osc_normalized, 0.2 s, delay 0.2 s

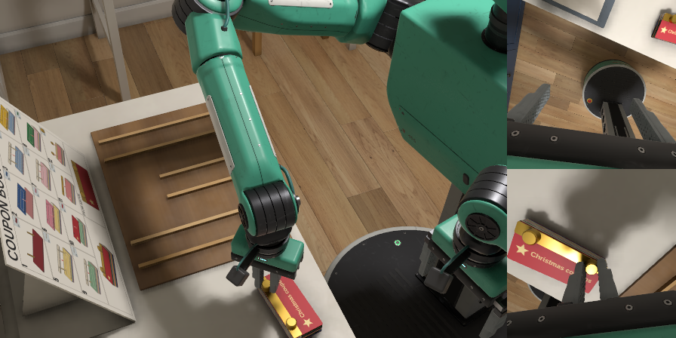R 540 18 44, -1 0 -100, 59 -81 0, 17. L 400 280 233, 0 0 -100, 0 -100 0, 110. Base. Camera 905 539 1059, -36 -56 -75, -84 54 0

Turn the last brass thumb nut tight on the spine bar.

[-0.001, 0.001, -0.002, -0.009, -0.001, -0.688, 1.00, 0.000, 0.000, 0.000, 0.000, 0.000, 0.000, -1.00, 0.000, 0.000, 0.000]
